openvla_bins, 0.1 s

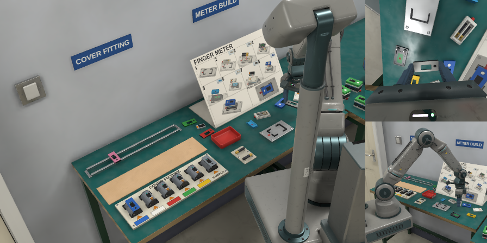R 458 -78 1802, 8 77 64, -80 -33 50, 59. Base. Camera 1174, -8 -77 -63

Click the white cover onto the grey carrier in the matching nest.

111 137 118 126 113 116 113 128 128 128
